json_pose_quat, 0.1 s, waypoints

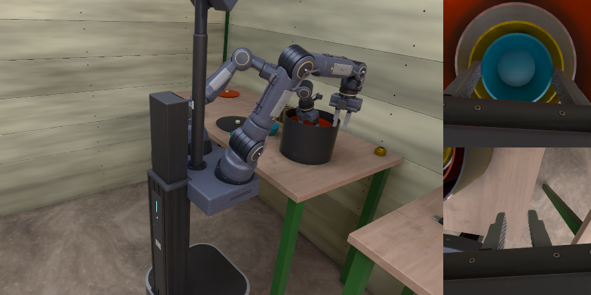R 441 -344 246, 0 0 -100, 18 -98 0, 30. L 537 -142 128, 34 -6 -94, -18 -98 0, 95. Base. Camera -677 -932 681, 58 69 -44, 78 -62 6
{"right": {"position": [0.441, -0.344, 0.246], "rotation": [0.001, -0.996, -0.092, 0.002], "gripper": 0.030}, "left": {"position": [0.537, -0.142, 0.128], "rotation": [0.014, 0.981, -0.087, 0.173], "gripper": 0.095}, "base": [0.000, 0.000, 0.000]}

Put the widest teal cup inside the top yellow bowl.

{"right": {"position": [0.441, -0.344, 0.245]}, "left": {"position": [0.537, -0.142, 0.121], "gripper": 0.093}, "base": [0.000, 0.000, 0.001]}
